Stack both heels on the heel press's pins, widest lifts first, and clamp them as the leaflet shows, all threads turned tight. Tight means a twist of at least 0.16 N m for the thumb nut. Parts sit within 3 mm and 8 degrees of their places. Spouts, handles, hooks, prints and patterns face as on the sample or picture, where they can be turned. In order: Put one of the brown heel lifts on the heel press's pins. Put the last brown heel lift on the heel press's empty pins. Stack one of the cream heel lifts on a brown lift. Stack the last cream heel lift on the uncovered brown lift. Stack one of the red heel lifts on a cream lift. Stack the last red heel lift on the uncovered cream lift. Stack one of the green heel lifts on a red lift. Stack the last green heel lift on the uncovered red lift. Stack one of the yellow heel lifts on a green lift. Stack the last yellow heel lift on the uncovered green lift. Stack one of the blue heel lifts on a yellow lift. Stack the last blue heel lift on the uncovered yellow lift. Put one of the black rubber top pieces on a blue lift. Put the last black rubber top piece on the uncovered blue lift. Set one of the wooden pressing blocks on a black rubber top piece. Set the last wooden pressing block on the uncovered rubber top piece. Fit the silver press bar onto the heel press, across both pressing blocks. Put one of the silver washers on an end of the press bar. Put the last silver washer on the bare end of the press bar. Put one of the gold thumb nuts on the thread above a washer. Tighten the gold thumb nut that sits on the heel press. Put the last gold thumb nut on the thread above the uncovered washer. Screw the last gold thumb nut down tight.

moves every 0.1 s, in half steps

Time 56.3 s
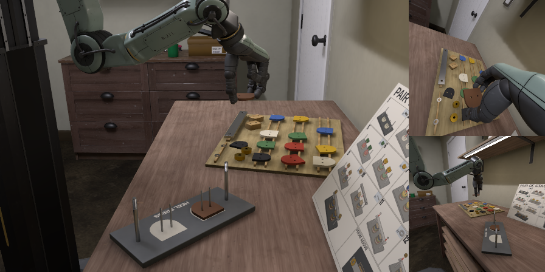C521 R527569498500600500578499563055t520518649i531592650m508593649r486551568e433540505

R473510452499536502500
R476508452499536502500
R476510452498536499500
R473510452498536499500t499511499m501495500r500501499
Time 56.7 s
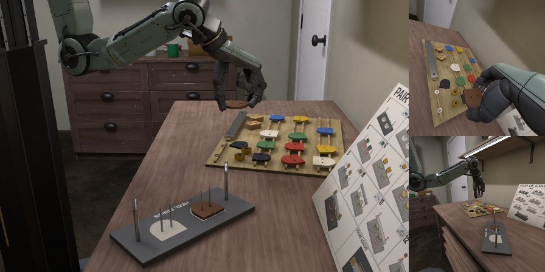C521 R522571487501600500592499539055t520518649i531592650m508593649r486551568e424542507

R473508452499536502500
R473510452499536502500
R474510451500538500500
R476510452500538500500t502510499
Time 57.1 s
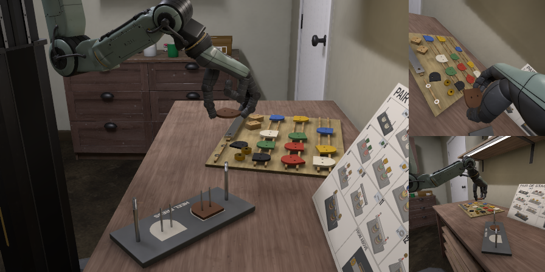C521 R516573476500600501599500511055t518518649i531592650m508593650r486552567e417542509

R474510454497536500500
R473510452497536500500
R473510452499536502500
R474508451499536502500
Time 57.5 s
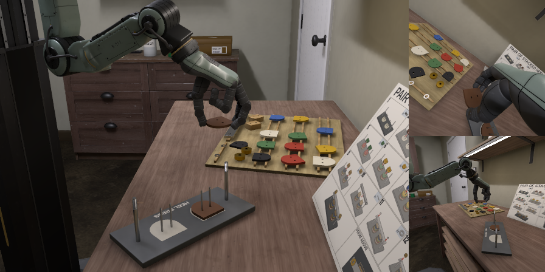C521 R510575465500600501598500482055t519518649i531592650m508593650r486552567e413543512

R476510452499536502500
R476510452498538499500
R474510454498538499500
R473508452499536502500
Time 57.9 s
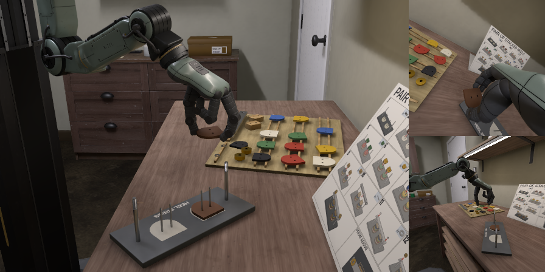C521 R504577454501600500589500454055t519518649i531592650m508593650r486552567e410543514

R473510452499536502500
R476510452499536502500
R476510452499538502500
R476508452497538500500
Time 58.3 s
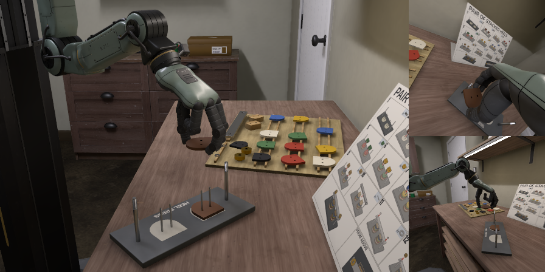C521 R498579443500600500572500431055t519518649i531592650m508593650r486552567e410543514

R473510452498536499500
R473512452500536500500
R474512451499538502500
R476512452499536502500
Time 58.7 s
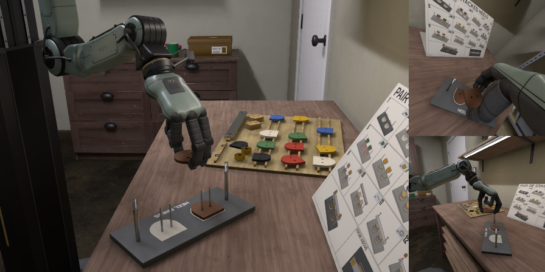C521 R493582432501600500550500413055t519518649i531592650m508593650r486552567e411543513

R476512452499536502500
R473514452499538502500
R473516452499538502500
R476518452500536500500
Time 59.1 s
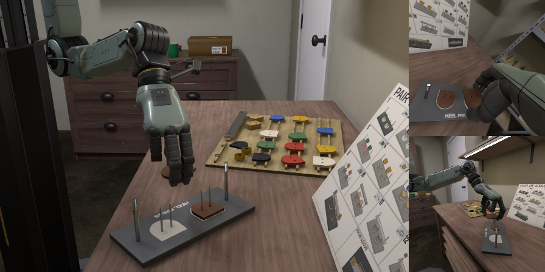C521 R487585422500600500526500403055t519518649i531592650m508593650r486552567e415543509

R477520453500534500500
R480522462499530502500
R484524470499524502500
R489522479499516502500
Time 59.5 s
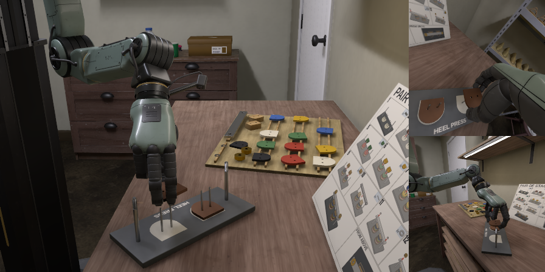C521 R483591412500600500501500400055t519518649i531592650m508593650r486552567e418542505

R494518489499508502500
R495512496500504500500
R498506499
hold
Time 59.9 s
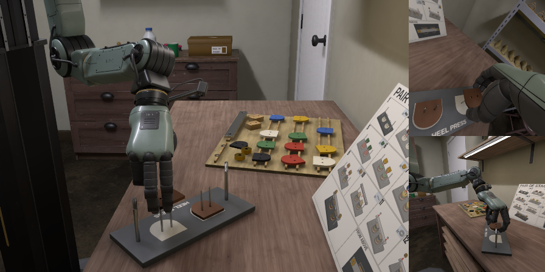C521 R482593411500600500498500400055t519518649i531592650m508593650r486552567e419542504

R500502500
hold
R500500500
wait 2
R500504500
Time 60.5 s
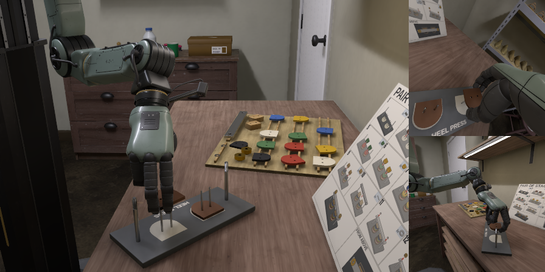C521 R482593411500600500499500400055t519518649i531592650m508593650r486552567e419542504

R500508497
R500512497t502511499m500494498
R500512500
R500514500
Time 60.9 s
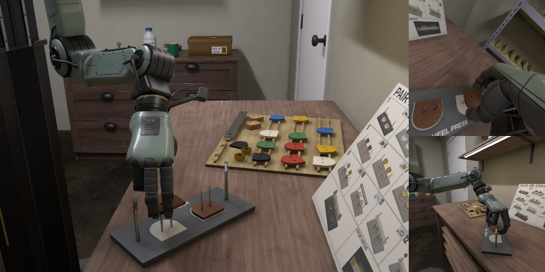C521 R482596411500600500499500400055t520518649i531592650m508593650r486552567e419542504

R500520500
R500526500
R502532501
R502534501
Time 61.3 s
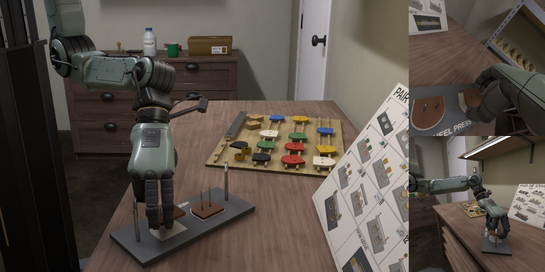C521 R482602411500600500499500400055t520518649i531592650m508593650r486552567e419542504

R500532500
R500526500
R502520501
hold
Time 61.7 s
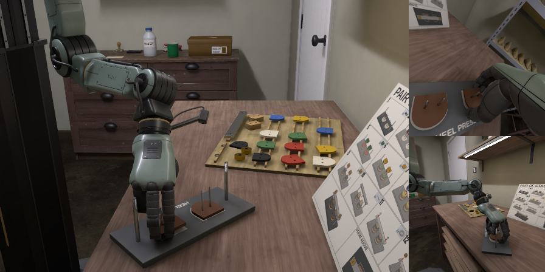C521 R482607411500600500499500400055t520518649i531592650m508593650r486552567e419542504

R500504500
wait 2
Rt500505500i499497500m500497500
Rt500499500i500499500m500499500
Ri500501500m500501500
Rt500499500
Rt500499500i500501500m500501500
Rt500498500i500501500m500501500
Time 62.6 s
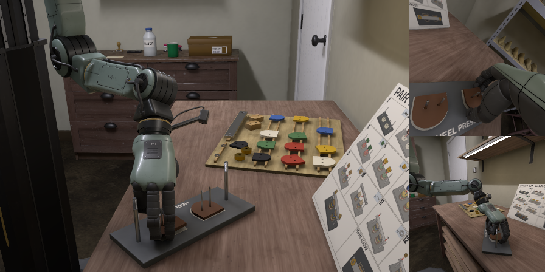C521 R482607411500600500499500400058t519517649i532594650m508595650r486552567e419542504

Rt500494500i500505500m500505500
Rt500493500i499508500m501507500r500499503
Rt500493500i499508500m501507500r500497509
Rm501505500r500495511
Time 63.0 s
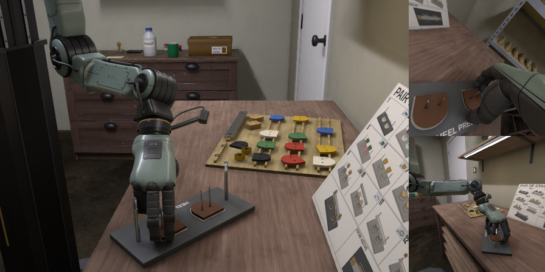C521 R482607411500600500499500400070t519511649i531601650m508601650r487550570e419542504

R498496499r500498512
R497484497t501500500m500501500r500501509
R498464496t500504500i500499500m500499500r500502503
R497442497t500508500i500497500m499496500r500501498
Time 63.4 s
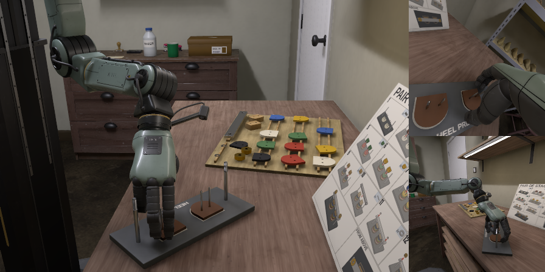C521 R482604411500600500498500400073t520511649i531603650m509603650r487548582e419542504

R499426502501498498500t500511500i500495500m500495500r500500496
R503420505t500510500i500495500m500494500r500500496
R510426516502494501500t500496500i500499500m500501500r500500501
R519436533502488501500i500502500m500502500
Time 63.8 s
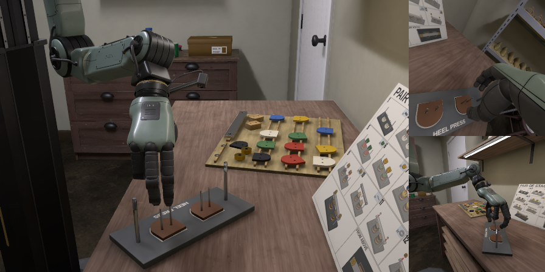C521 R483587413500600500501500400058t520520649i531598650m508598650r487548577e419542505

R530450553500484500500t500492500i500502500
R540464570500480500500
R547478583502476501500
R551490590502472501500
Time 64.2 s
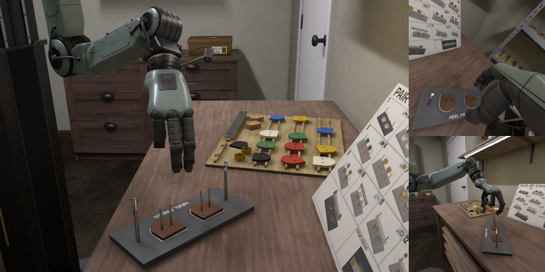C521 R491578428500600499516499401068t519513649i531600650m508600650r487548580e417542509

R553500591501472498500
R554508593501472498500
R553512591503472500500
R553514591503472500500
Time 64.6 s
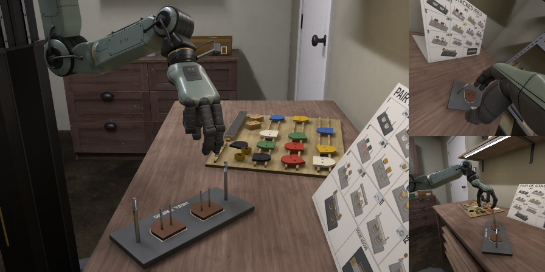C521 R503579448500600499537499407068t519513649i531600650m508600650r487548580e413543512

R553514591501472498500
R553514591501472498500
R554514593501472498500
R553514594503472500500
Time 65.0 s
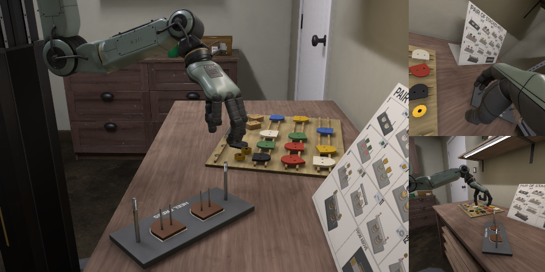C521 R514582469500600499555499417068t519513649i531600650m508600650r487548580e412543513

R553516591503472500500
R554514593501472498500
R554514593501472498500
R554514593503472500500
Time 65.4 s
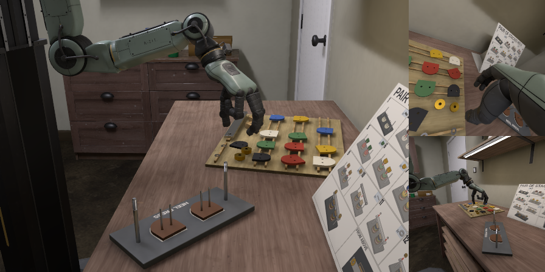C521 R526585489500600499572499430068t519513649i531600650m508600650r487548580e416543513

R553514591503472500500
R553514591501472498500
R553516591501472498500
R554518593501472498500
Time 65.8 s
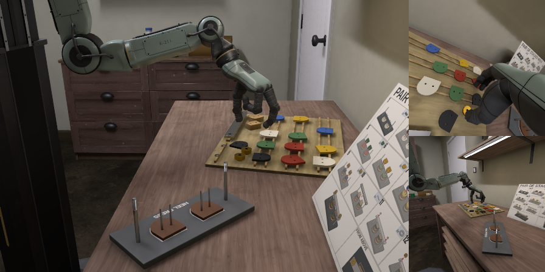C521 R537589509500600499585500447068t519513649i531600650m508600650r487548580e424542515

R553520591503474500500
R550524586503474500500
R545528576501476498500
R537530561501482498500
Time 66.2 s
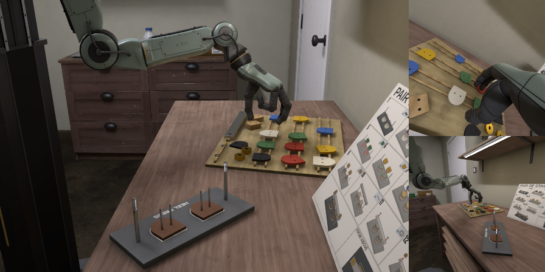C521 R547593527499600499593500463068t519513649i531600650m508600650r487548580e434540519

R524528542501488498500
R513522522501494498500
R506516508501496498500
R502510501
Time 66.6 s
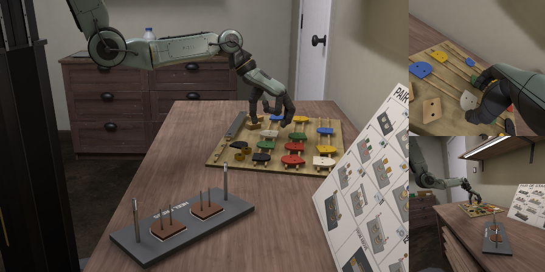C521 R551599535500600499596500470068t519513649i531600650m508600650r487548580e437539520

R500504500501500498500
hold
hold
hold
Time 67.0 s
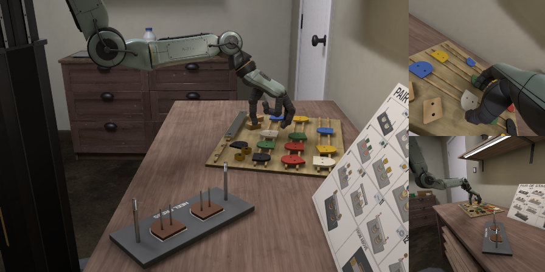C521 R551600535500600500596500470068t519513649i531600650m508600650r487548580e437539520

R500512500t500502500m500499500
R500524500500502500500t500506500i500498500m500498500r500500499
R500528500t500501500i500499500m500499500r500501500
R500528500500502500500t500502500i500499500m500499500r500500499
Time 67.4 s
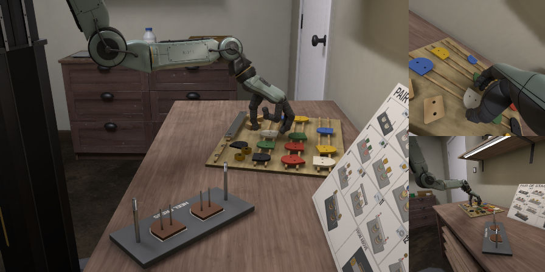C521 R551605535500600500595500469064t520516649i531599650m508599650r487549579e438539520

R500524500t500498500i500499500r500500501
R499518502
R497510500
hold
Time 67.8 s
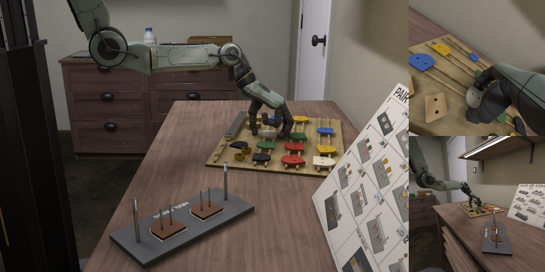C521 R551608535500600500595500469064t519515649i531598650m508598650r487548580e438539520

hold
Rt500502500i500498500m500498500
Rt500505500i500495500m500495500
Rm500495500
Rt500504500i500495500m500495500
Rt500504500i500495500m500495500
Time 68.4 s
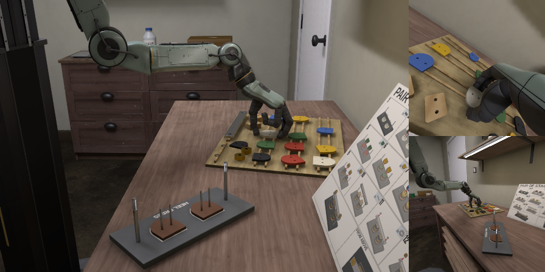C521 R551608535500600500595500469055t520519649i531593650m508593650r487548580e438539520

Rt500504500i500495500m500495500
Rt500499500i500499500m500499500
Rt500504499i500499499m500499499r500500499
Rt501508499i500497499m500498499r500500496
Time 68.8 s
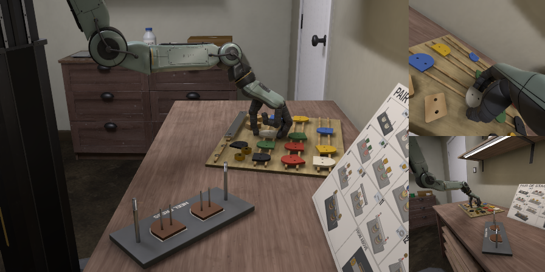C521 R551608535500600500595500469053t519519649i531591650m508591650r487548580e438539520

Rt501511498i500496499m500496499
Rt501510499i500495500r500500496
Rt500510499i499494500m500495499r500500497
Rr500500497
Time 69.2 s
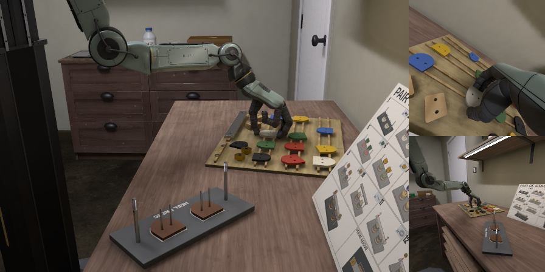C521 R551608535500600500595500469051t520521648i531591650m508591650r487549575e438539520

Rr500500497
Rt501510499r500501497
R500498500
R500486500r500501497
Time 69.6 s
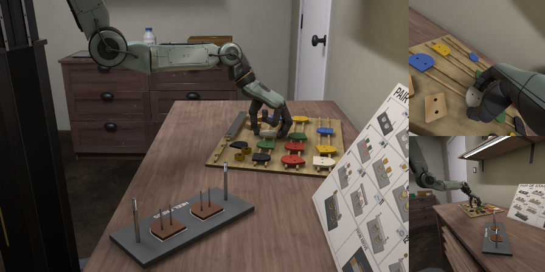C521 R551607535500600500595500469051t519520649i530590650m508591650r487549571e438539520

R501474498
R495466490r500501497
R489462479500502500500
R479460457500506500500
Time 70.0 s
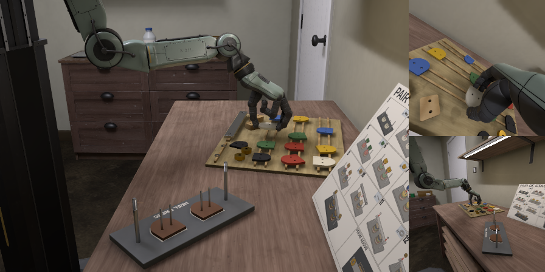C521 R550601533500600500595500468051t520520649i530590650m508591650r487550568e436539519

R470462437500510500500r500501499
R463466420500512500500
R459468411500514500500
R455472405499514502500
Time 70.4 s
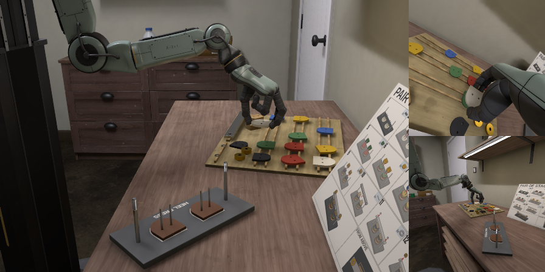C521 R541592513501600500591499459051t520520649i530590650m508591650r487551567e427541515

R454476404499514502500
R454480404499514502500
R454480404499514502500
R455480402499516502500
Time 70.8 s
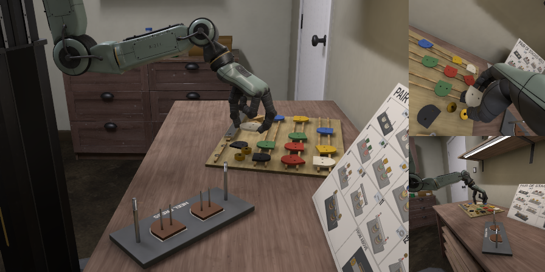C521 R532587494500600500587500451051t520520649i530590650m508591650r487551567e418542513

R455480402499516502500
R455480405499514502500
R454480404499514502500
R454480404497514500500
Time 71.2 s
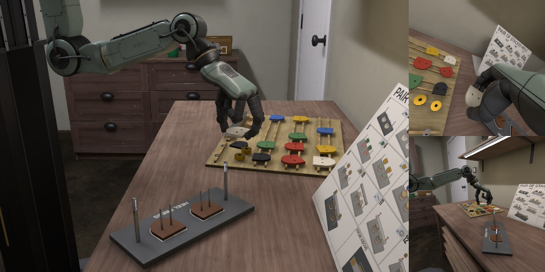C521 R521582470500600501580500440051t520520649i530590650m508591650r487551567e415543512

R455480402497514500500
R455482402499516502500
R455486402499516502500
R455496402499514502500
